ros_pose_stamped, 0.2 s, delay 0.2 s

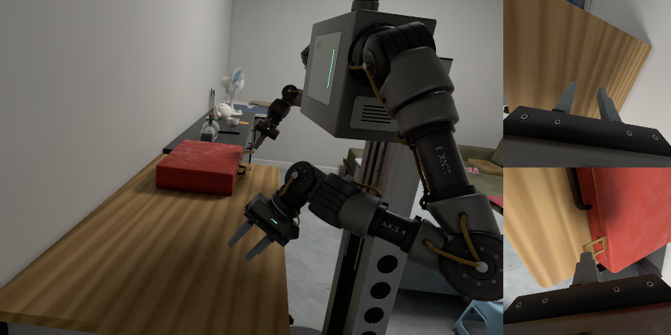R 200 -641 123, 42 -7 -91, 90 -13 42, 0. L 322 251 119, 57 -9 -82, 81 -12 57, 40. Base. Camera 398 898 520, -11 -94 -31, -99 9 10
right_pose: {position: {x: 0.2002, y: -0.6410, z: 0.1227}, orientation: {x: 0.738, y: 0.639, z: 0.140, w: 0.166}}
right_gripper: {position: 0.0000}
left_pose: {position: {x: 0.3219, y: 0.2507, z: 0.1193}, orientation: {x: 0.724, y: 0.621, z: 0.196, w: 0.228}}
left_gripper: {position: 0.0399}
base: {forward: 0.0000, left: 0.0000, turn_left: 0.000}

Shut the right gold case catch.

right_pose: {position: {x: 0.2049, y: -0.6417, z: 0.1132}, orientation: {x: 0.738, y: 0.639, z: 0.143, w: 0.163}}
left_pose: {position: {x: 0.3222, y: 0.2508, z: 0.1191}, orientation: {x: 0.724, y: 0.621, z: 0.196, w: 0.228}}
base: {forward: 0.0001, left: 0.0000, turn_left: 0.000}
